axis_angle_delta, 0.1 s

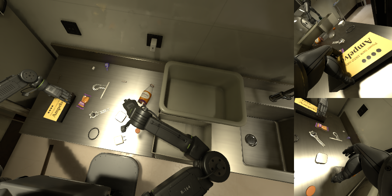R 443 -119 971, 0 0 -100, 77 64 0, 77, tips 13 -6 104, 17 84 106, 4 84 105, -10 85 102, -23 84 88. L 478 310 861, -7 -1 -100, 14 99 -2, 78, tips 13 6 104, 17 -86 105, 3 -84 106, -10 -83 102, -24 -87 86. Base. Camera 249 -210 1666, 38 2 -92, 16 -99 5

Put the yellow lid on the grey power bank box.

right position: 0.0 0.0 0.0; gripper: 7.8; thumb: 0.0 0.0 0.0; index: 0.0 0.0 0.0; middle: 0.0 0.1 0.0; ring: 0.0 0.0 0.0; little: 0.0 0.0 0.0
left position: 0.0 0.0 -0.6; gripper: 6.2; thumb: -0.1 -1.4 0.2; index: 0.0 0.7 0.1; middle: 0.0 0.3 0.0; ring: 0.0 0.4 0.0; little: 0.0 0.0 0.0
